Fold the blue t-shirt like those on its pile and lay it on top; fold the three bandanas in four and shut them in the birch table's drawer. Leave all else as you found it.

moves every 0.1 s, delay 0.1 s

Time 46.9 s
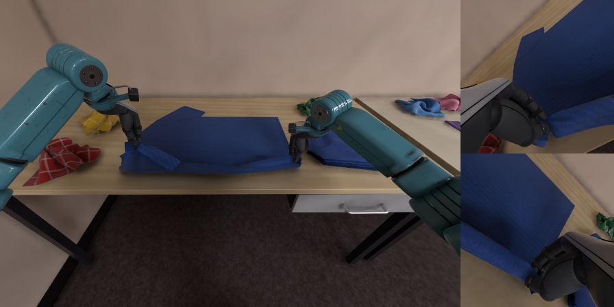C540 R557602360500597476500524597000t518542622i522558625m505556625e593565287 L431577352503597478514478404000t517458623i522442625m504444624e401557284 E500540

R500498503t501521490 L500493511499504500500
R500500502m500492496 L500496506500502500500
R500500501
L500500500500500500500
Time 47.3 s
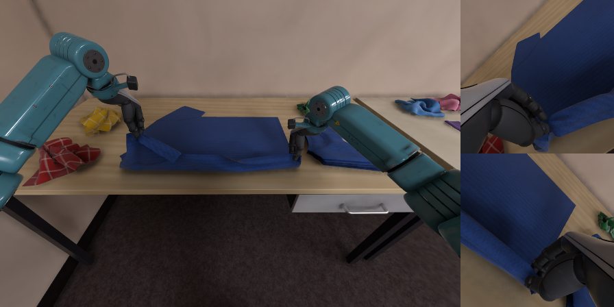C540 R557602361500597474500526597000t517541622i521558625m505556625e592564288 L431574356502597476509476403000t517458623i522442625m504444624e404555286 E500540

Rt501522490
hold
hold
R500500500499500500500
hold
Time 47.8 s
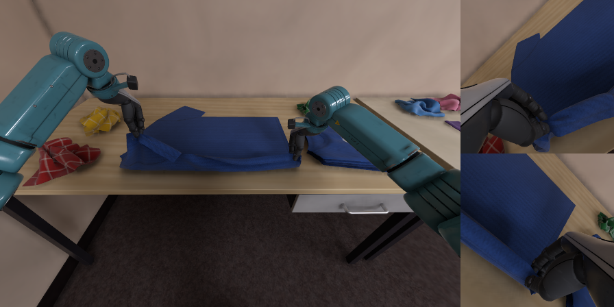C540 R557601361500597474500526597000t517542623i521558625m505556624e592564288 L431574356502597476509476403000t517458623i522442625m504444624e404555286 E500540

hold
R500500499 L500500499
R500500498 L500500498 B501501500
R500500497 L500500497 B502501500
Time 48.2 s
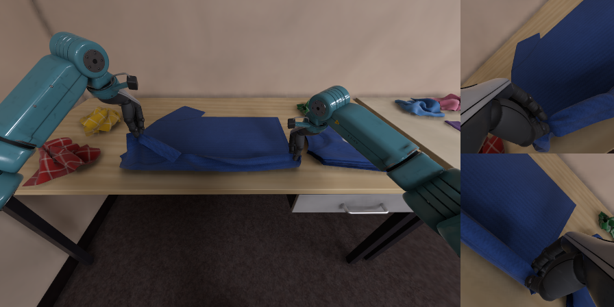C540 R557601361500596474500526596000t517542623i521558625m505556624e592564288 L431574356502597476509476403000t517458623i522442625m504444624e403555286 E500540

R500500497 L499500497 B504500500
R500500496 L500500496 B505500500
R501501494 L501500495 B506500500
R500500493 L500500493 B506500500
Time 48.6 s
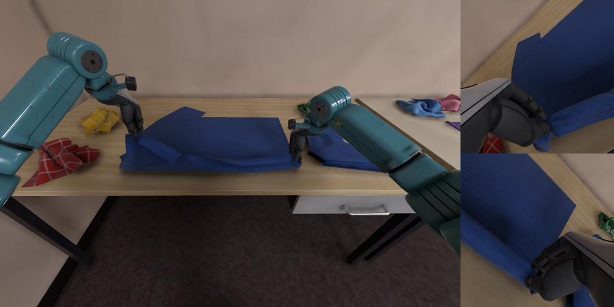C540 R557601359500596474500526596000t517542623i521558625m505556624e593565287 L431574354502597476509476403000t517458623i522442625m504444624e402556286 E500540

R500500492 L500500492e493499496 B507500500
R500500491 L500500491 B508500500
R500500490 L499500490499500500500 B510500500
R500500490 L500500489 B511500500
